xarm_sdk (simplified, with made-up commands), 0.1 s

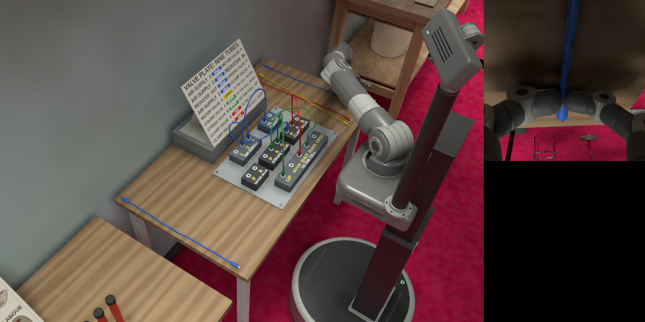R 404 -584 846, -38 -7 -92, 2 -100 7, 1, tips 0 -14 157, 30 125 157, 0 10 160, -30 125 157. Base. Camera -164 1181 2344, 39 -55 -74, -81 -58 0
arm.set_servo_cartesian([404.4, -583.6, 845.7, 175.5, 22.2, -0.8])
arm.set_gripper_position(5)
arm.move_thumb(0.0, -14.4, 157.2)
arm.move_index(30.3, 124.7, 156.9)
arm.move_middle(0.0, 9.9, 160.0)
arm.move_ring(-30.3, 124.6, 156.8)
base.move(0.0, 0.0, 0.0)

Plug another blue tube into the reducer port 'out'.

arm.set_servo_cartesian([403.7, -584.3, 843.8, 175.4, 22.2, -0.9])
arm.set_gripper_position(2)
arm.move_thumb(0.0, -11.4, 158.2)
arm.move_index(30.3, 125.1, 157.2)
arm.move_middle(0.0, 4.9, 160.0)
arm.move_ring(-30.3, 125.1, 156.5)
